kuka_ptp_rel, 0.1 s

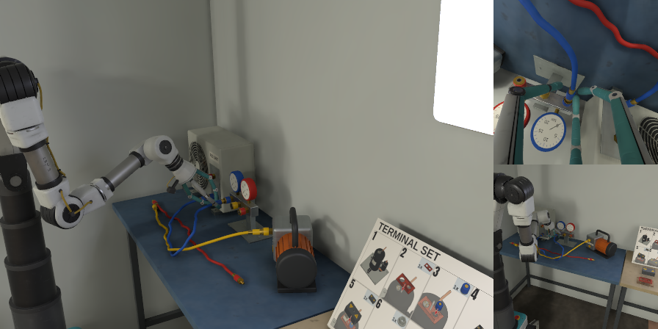R joints 7 -1 -19 104 -14 -76 -60, 618 -152 110, 62 -6 -79, 18 98 7, 25, tips 0 -37 199, 9 6 200, -7 5 199. Torso joints 472. Base. Camera -146 -1714 815, 47 82 -31, 86 -51 -4

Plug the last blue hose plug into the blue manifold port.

GRIP(28.2)
SET_middle({middle_x -2.6, middle_y 0.0, middle_z -0.4})
